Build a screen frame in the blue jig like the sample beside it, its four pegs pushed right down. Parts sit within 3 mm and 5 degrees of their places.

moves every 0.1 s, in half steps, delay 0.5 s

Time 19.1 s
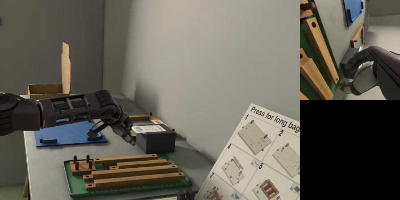C513 R487598531563575519470500596029t512518605i520561605m505560605r491534556l482533550e409564472

R512542502
R507530503
R502516502
hold
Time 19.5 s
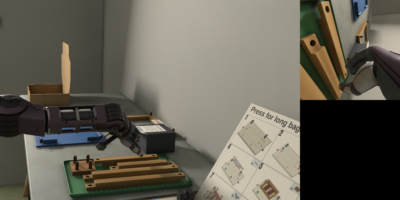C513 R494608529563575520470500595029t512518605i520561605m505560605r491534556l482533550e412567481

R498500500
hold
hold
Rt500506500i500496500m500495500
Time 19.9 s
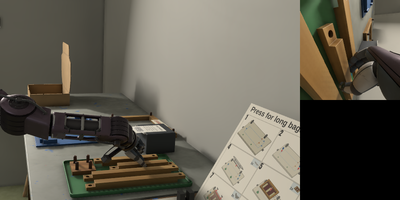C513 R497616530562576519470500595029t512518605i520561605m505560605r491534556l482533550e414570491

hold
Rt500506500m500495500
Rt500500499i500496500m500499500
hold
Rt500503499i500501500m500498499
Rt502518495i499495498m500492497r500500499l501500499
